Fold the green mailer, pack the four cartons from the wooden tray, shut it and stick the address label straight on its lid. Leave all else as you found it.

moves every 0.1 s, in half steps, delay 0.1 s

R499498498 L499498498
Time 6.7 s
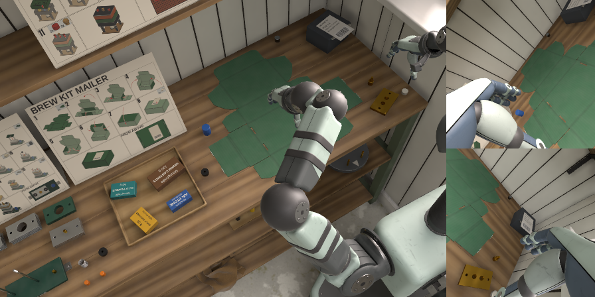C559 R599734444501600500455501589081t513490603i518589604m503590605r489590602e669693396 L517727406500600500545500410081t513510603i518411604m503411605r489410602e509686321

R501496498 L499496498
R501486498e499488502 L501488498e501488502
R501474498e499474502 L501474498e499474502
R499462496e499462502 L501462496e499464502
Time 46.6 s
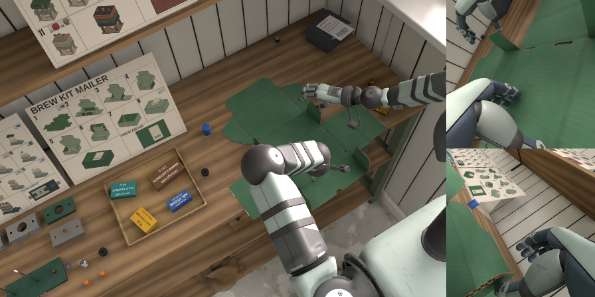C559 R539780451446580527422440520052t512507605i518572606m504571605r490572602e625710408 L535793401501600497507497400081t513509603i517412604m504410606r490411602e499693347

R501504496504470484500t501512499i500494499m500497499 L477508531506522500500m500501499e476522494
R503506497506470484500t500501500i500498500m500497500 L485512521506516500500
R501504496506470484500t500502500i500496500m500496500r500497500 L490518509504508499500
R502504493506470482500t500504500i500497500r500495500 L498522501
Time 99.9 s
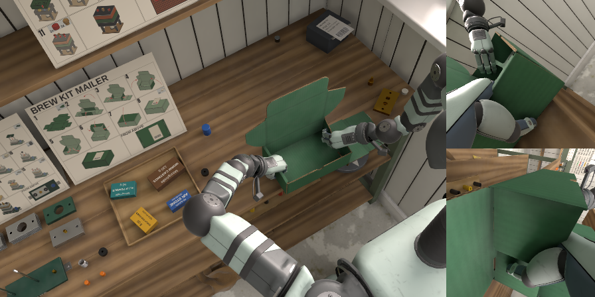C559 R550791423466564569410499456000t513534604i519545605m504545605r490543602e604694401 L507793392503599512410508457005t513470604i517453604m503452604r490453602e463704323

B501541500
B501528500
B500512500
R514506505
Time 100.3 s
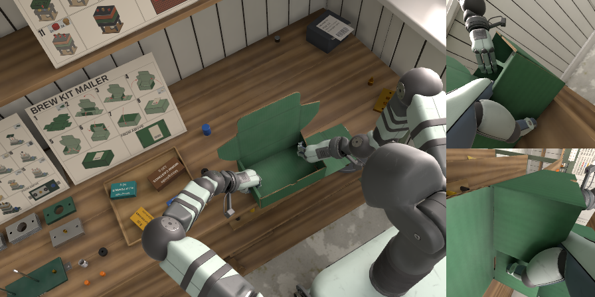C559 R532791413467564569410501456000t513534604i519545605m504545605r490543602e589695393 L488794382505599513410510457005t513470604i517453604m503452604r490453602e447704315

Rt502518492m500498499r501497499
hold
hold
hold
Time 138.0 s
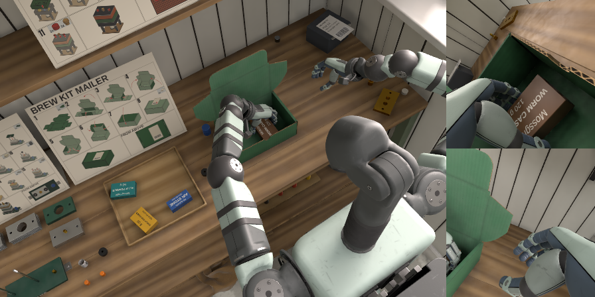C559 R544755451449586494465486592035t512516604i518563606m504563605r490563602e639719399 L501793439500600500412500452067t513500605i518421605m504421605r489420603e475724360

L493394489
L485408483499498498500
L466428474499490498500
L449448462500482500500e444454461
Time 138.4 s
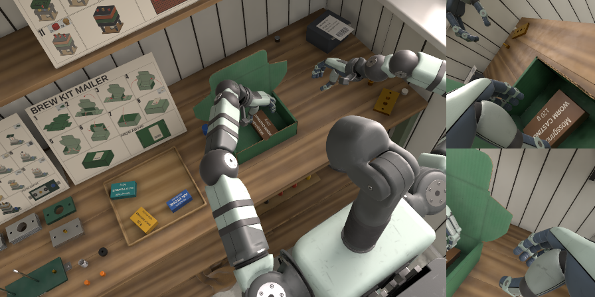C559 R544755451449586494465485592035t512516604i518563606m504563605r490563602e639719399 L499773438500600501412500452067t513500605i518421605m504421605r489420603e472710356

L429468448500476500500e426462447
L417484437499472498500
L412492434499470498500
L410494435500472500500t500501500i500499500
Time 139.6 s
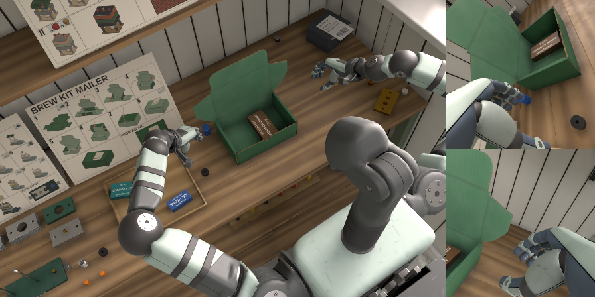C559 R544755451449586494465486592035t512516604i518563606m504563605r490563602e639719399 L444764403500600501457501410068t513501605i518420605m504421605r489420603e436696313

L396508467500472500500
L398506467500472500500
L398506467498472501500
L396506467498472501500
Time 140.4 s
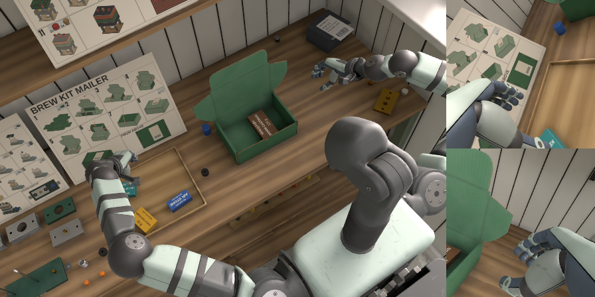C559 R544755451449586494465486592035t512516604i518563606m504563605r490563602e639719399 L397768389500600500499500400068t513501605i518420605m504421605r489420603e430703305

L452560484500486500500
L473572491
L488548495
L499514496501500502500
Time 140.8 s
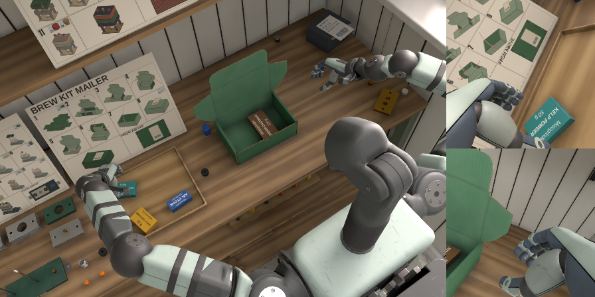C559 R544755451449586494465486592035t512516604i518563606m504563605r490563602e639719399 L386780386501600500510500400068t513501605i518420605m504421605r489420603e428711308

hold
hold
hold
hold
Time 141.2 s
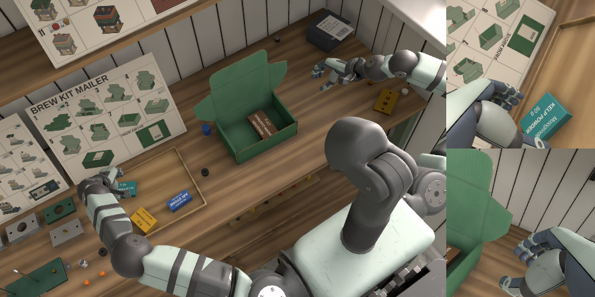C559 R544755451449586494465485592035t512516604i518563606m504563605r490563602e639719399 L385782386500600500510500400068t513501605i518420605m504421605r489420603e428712307

L501500502
L502500501
hold
hold
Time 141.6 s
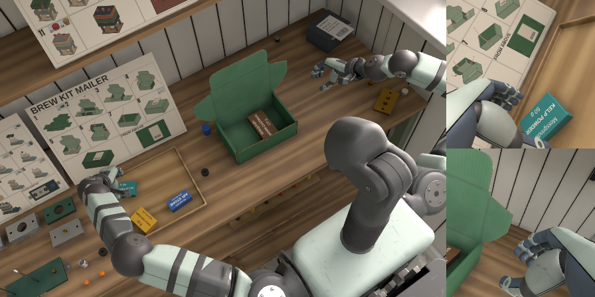C559 R544755451449586494465486592035t512516604i518563606m504563605r490563602e639719399 L385782386500600500510500400068t513501605i518420605m504421605r489420603e428712308

hold
hold
L502520499
L502540501
L502538501
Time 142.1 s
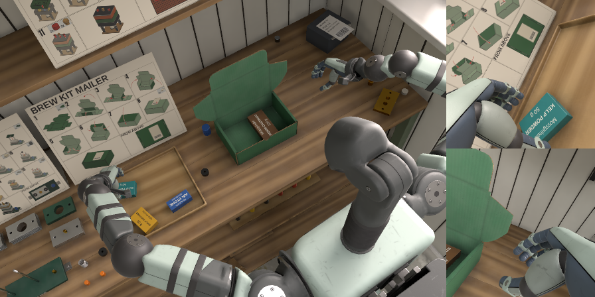C559 R544755451449586494465486592035t512516604i518563606m504563605r490563602e639719399 L385784386500600500510500400068t513501605i518420605m504421605r489420603e428713308

L502528499
L501524498
L501522498
L501514498
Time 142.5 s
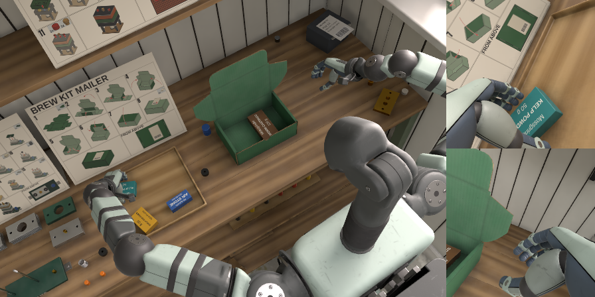C559 R544755451449586494465486592035t512516604i518563606m504563605r490563602e639719399 L386792387500600500510500400068t513501605i518420605m504421605r489420603e427717310

hold
hold
Lt500498500i500501500m500502500
Lt500495500i500505500m500505500r500504500
Lt500492500i500508500m500508500r500507500
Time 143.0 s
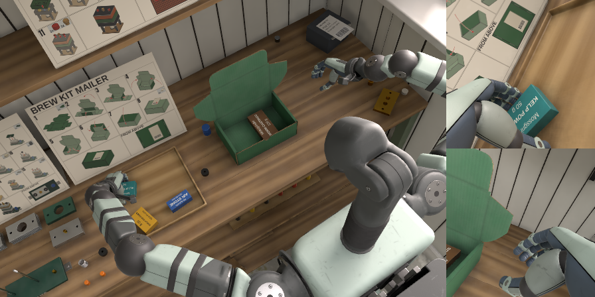C559 R544755451449586494465486592035t512516604i518563606m504563605r490563602e639719399 L386794387500600500510500400067t513500605i518421605m504422605r489420603e427718310

Lt500490500i500510500m500510500r500510500
Lt500493500i500506500m500503500
Lt500492500i499504500m500502500r500506500
Lt501481498i499510499m500505499r500506500
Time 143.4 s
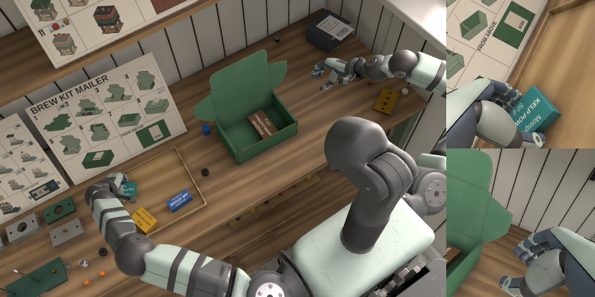C559 R544755451449586494465486592035t512516604i518563606m504563605r490563602e639719399 L386794387500600500510500400049t513491605i518430605m504430606r489430603e427718310

Lt502471494i499516498m500510498
Lt502470492i500518497r501505499
Lt502469492i500520497m500511498r501506499
Lt501469491i500520496
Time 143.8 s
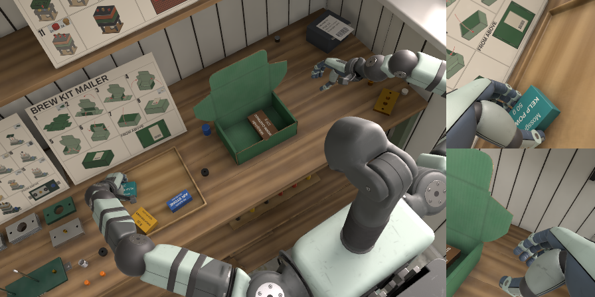C559 R544755451449586494465486592035t512516604i518563606m504563605r490563602e639719399 L385794387500600500510500400044t514488605i517431605m504431605r489432602e427718310

Lm500511498
Lt500470492i500519497m500510498r500505499
L501490498t500474494i500515498m500508499r500504499
L501454498t499477495i500513498e501484496
L501416498t499481496i500511498m500506499r500503500
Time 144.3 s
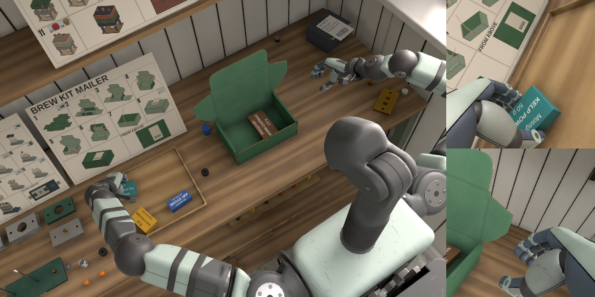C559 R544755451449586494465486592035t512516604i518563606m504563605r490563602e639719399 L385792387500600500510500400044t514489605i518432605m503432605r489432602e427718310

L508402500t498484497i500510499
L519408501500502500500t499485498i500509499m500505499r500502500
L535426507500512500500t500481497i500510499m500506499r501503500
L551448513500522500500t501475495i500514498m500507499r501504499
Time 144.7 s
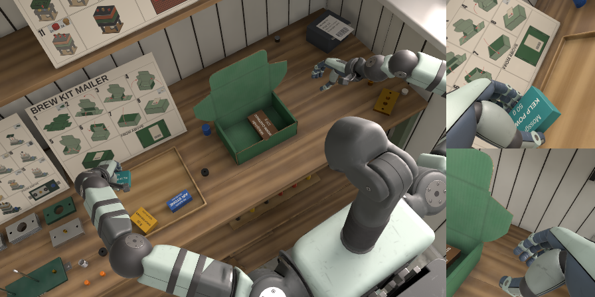C559 R544755451449586494465486592035t512516604i518563606m504563605r490563602e639719399 L388772387500600501508501400045t512490604i518432605m503432605r489432602e429708307

L572470521500530500500t501469492i500517497m500509498
L587484523500534500500t502468492i500518497r500505499
L593490525500534500500
L595492525500534500500i499517497
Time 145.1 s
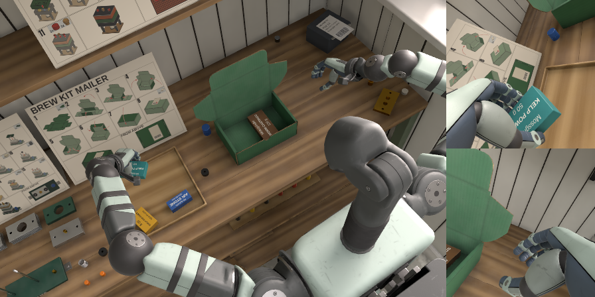C559 R544755451449586494465486592035t512516604i518563606m504563605r490563602e639719399 L404766392500600500485500401044t513489604i518433605m503432605r489432602e431702306

L595492525500536500500t501471493i499516497r500504500e509494520
L595492525499536498500t501474495i499514498m500507499
L595494525499536498500t500477496i500512499r500503500
L594492527500536500500t500479496i500511499m500506499
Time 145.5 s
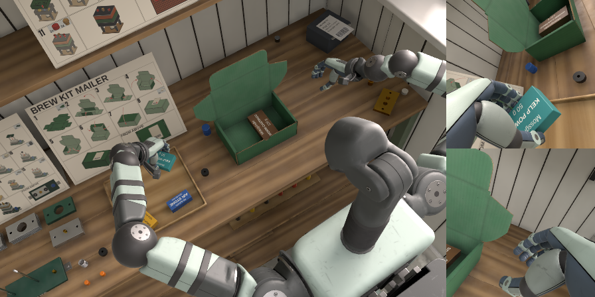C559 R544755451449586494465486592035t512516604i518563606m504563605r490563602e639719399 L425765398500600500459500409045t513490605i517433605m503432605r489432602e433699310

L593492525500534500500t500481497i500511499
L594494527502534499500i500510499m501505499
L591496532502534499500t500478496i500512498m501506499
L590498536500532500500t501474494i500514497m500508498
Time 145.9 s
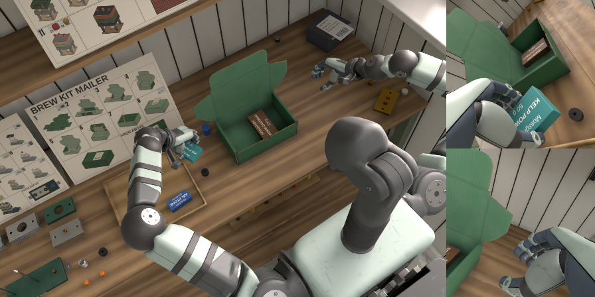C559 R544755451449586494465486592035t512516604i518563606m504563605r490563602e639719399 L446764405500600501436500423045t513490605i517432605m503432605r489432602e437696317

L586502546500526500500t501470493i500516497m500509498r501504499
L582506553500522500500
L581508557500522500500t501470492i500516497
L579508558502522499500
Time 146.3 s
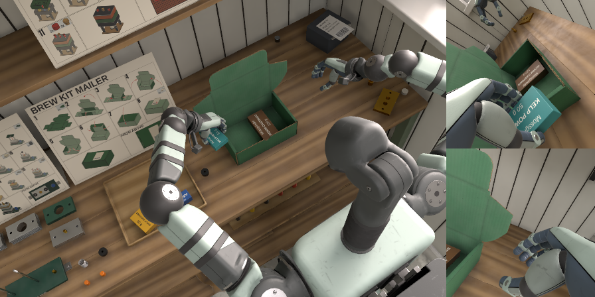C559 R544755451449586494465486592035t512516604i518563606m504563605r490563602e639719399 L465765416500600500422500438044t513490605i518433605m504432605r490432602e446697331

L574516553502522499500t501472494i500515498r500504500
L562528546500520500500t501474494i499514498m500508498
L544548532500512500500t501476495i499513498m500507499r500503500
L528566520502506499500t500479496i500511499m500506499
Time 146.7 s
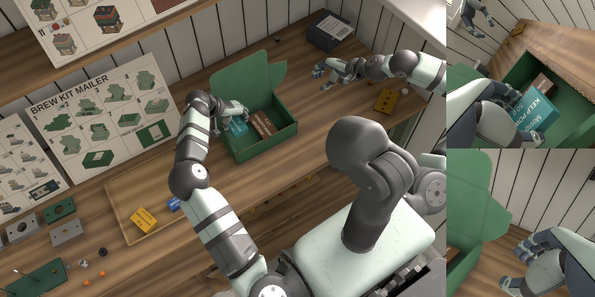C559 R544755451449586494465486592035t512516604i518563606m504563605r490563602e639719399 L481771428500600500413500451044t513489604i518433605m504432605r489432602e458703346

L512584507t500481497i500510499m500505499
L504590501t500482497
L499566496t500483497i500510499
L499534496t501479497i500511499m500506499
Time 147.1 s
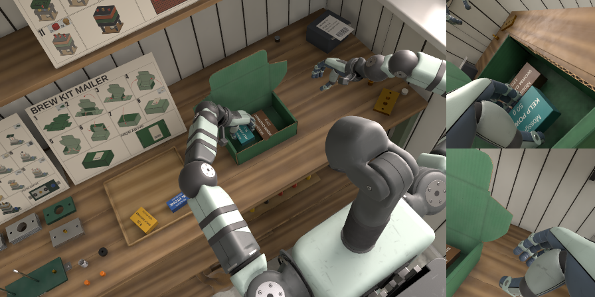C559 R544755451449586494465486592035t512516604i518563606m504563605r490563602e639719399 L484789430501600500412501452045t513490604i518432605m503432605r489432602e461715352

L501520496501500502500t501473494i500515498m500508499
L501518496t501477496i500513499m500507499
L499510496t500492500i500504500m500502500r500501500
Lt500501500i500499500m500499500r500499500
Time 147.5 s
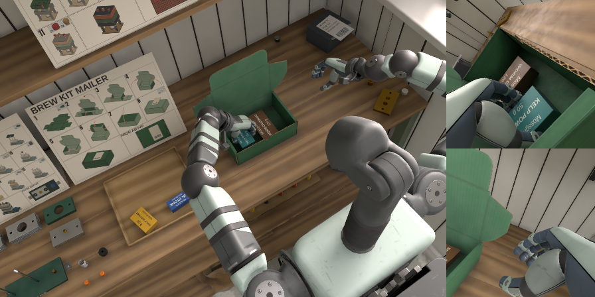C559 R544755451449586494465486592035t512516604i518563606m504563605r490563602e639719399 L484794430500600500412500452045t513490604i518432606m503432605r489432602e461719353

hold
Lt500501500i500499500m500499500r500499500
Li500499500m500499500r500499500
Lt500503500i500497500m500497500r500497500
Lt500506500i500493500m500494500r500493500
Lt500505500i500495500r500494500
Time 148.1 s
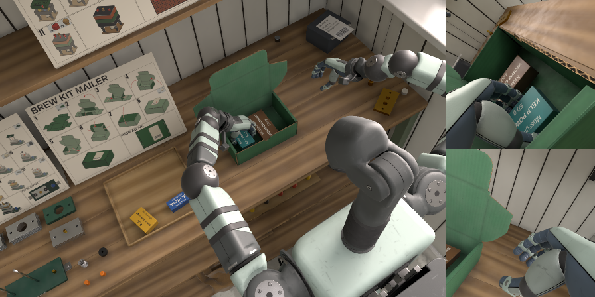C559 R544755451449586494465486592035t512516604i518563606m504563605r490563602e639719399 L484794430500600500412500452050t513493605i518430606m503430606r489430602e461719353

Lt500503500
hold
hold
hold
Lt500499500
Lm500498499
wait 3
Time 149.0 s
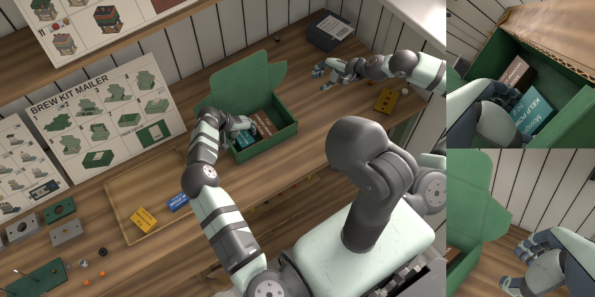C559 R544755451449586494465486592035t512516604i518563606m504563605r490563602e639719399 L484794430500600500412500452059t513497605i518425606m503425605r489424602e461719353

L501450496
L498404494
L493394489m500500501e494448483
L487408481t500501500
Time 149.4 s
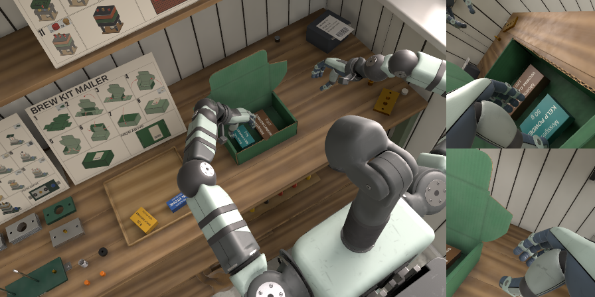C559 R544755451449586494465486592035t512516604i518563606m504563605r490563602e639719399 L483781430500600500412500452060t513497605i518425606m503424605r489424602e460712351

L472428470499496498500
L455452456499492498500i500499500r500499500
L437474440500492500500
L425492429500490500500t500501500
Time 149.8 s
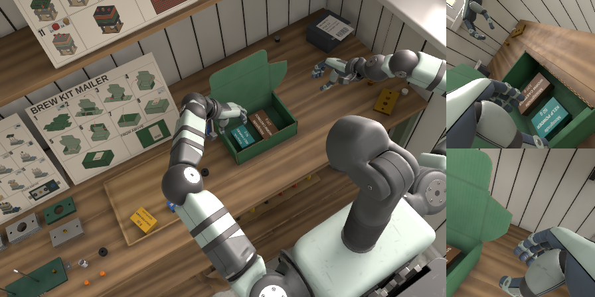C559 R544755451449586494465486592035t512516604i518563606m504563605r490563602e639719399 L476767422500600501414500449061t513497605i518424606m503424606r489424602e454702343

L420500424500490500500
L420502424500490500500t500501500i499499500m500499500r500499500
L420502424499490498500
L420502422499490498500t500501500i500498500m500498500r500498500
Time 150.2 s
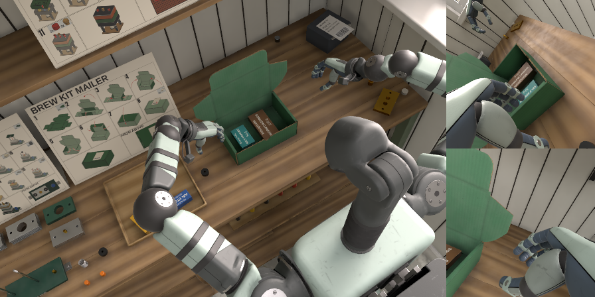C559 R544755451449586494465486592035t512516604i518563606m504563605r490563602e639719399 L458767406500600501418501442062t512498605i518424606m503423606r489423602e443697327

L418500422498490501500e466500432
L418500424498490501500t500501500
L420502424500490500500t500501500
L420502424500490500500t500501500i500499500m500499500r500499500
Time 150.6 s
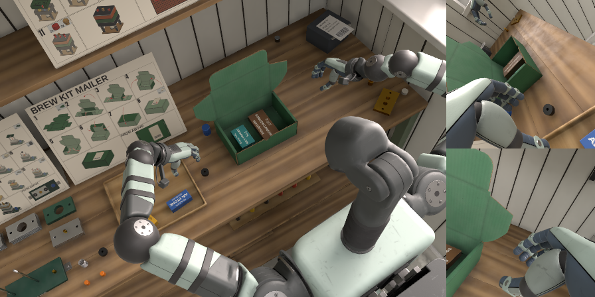C559 R544755451449586494465486592035t512516604i518563606m504563605r490563602e639719399 L440767390500600501423501436064t512499605i518422606m503422606r489422602e435696311

L420502424498490501500t500501500
L420502424498490501500t500501500
L421502426500488500500
L423506427500488500500t500501500i500499500m500499500r500499500
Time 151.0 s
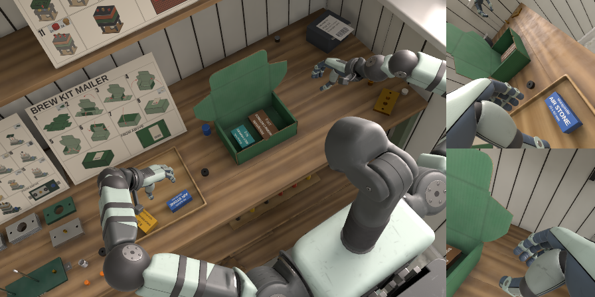C559 R544755451449586494465486592035t512516604i518563606m504563605r490563602e639719399 L422768373500600501429500430066t512500605i518421606m503421606r489421602e432696298

L431518435500490500500
L445534448500492500500
L464558464
L478570479498498501500
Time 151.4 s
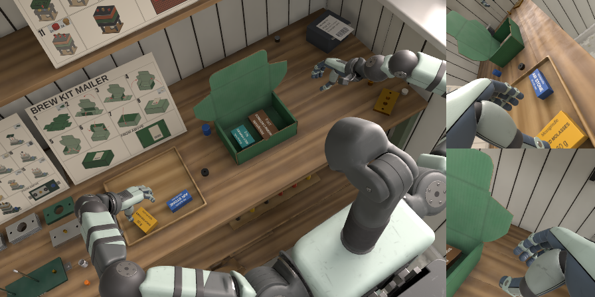C559 R544755451449586494465485592035t512516604i518563606m504563605r490563602e639719399 L408774360500600501434501425068t512501605i518420606m503421606r489420602e430699290

L491548488
hold
hold
hold
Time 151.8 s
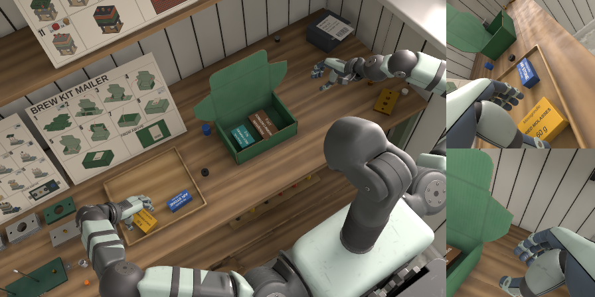C559 R544755451449586494465486592035t512516604i518563606m504563605r490563602e639719399 L405782358500600500434500425068t512501605i518420606m503420606r489420602e428704291

L502498499
hold
L501510502
L499530504
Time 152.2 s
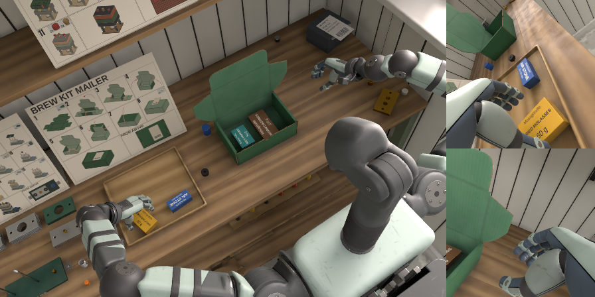C559 R544755451449586494465486592035t512516604i518563606m504563605r490563602e639719399 L406782358500600500434500425068t512501605i518420606m503420606r489420602e428704291

L499538504501500502500
L501532502
L501526498e494522508
L501524498e495520503
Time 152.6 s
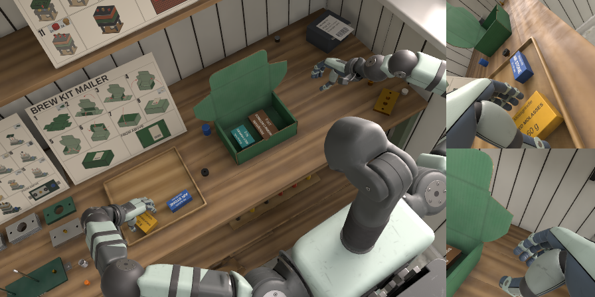C559 R544755451449586494465486592035t512516604i518563606m504563605r490563602e639719399 L405790360500600500434500425068t512501605i518420606m503420606r489420602e427708293

L501518498500500500500e496518507
Le498510507
L501500498
hold
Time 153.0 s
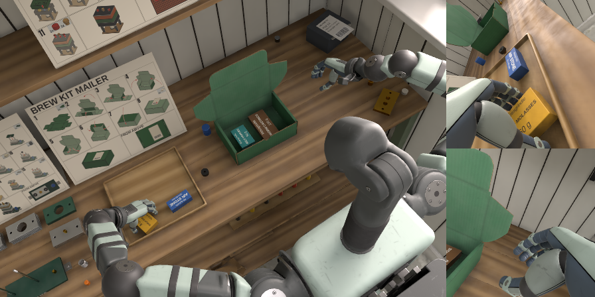C559 R544755451449586494465486592035t512516604i518563606m504563605r490563602e639718399 L405793360500600500434500425068t512501605i518420606m503420606r489420602e426711293

Lt500497500i500502500m500503500r500503500
Lt500494500i500505500m500506500r500506500
Lt500491500i500509500m500510500r500509500
Lt500489500i500510500m500511500r500510500
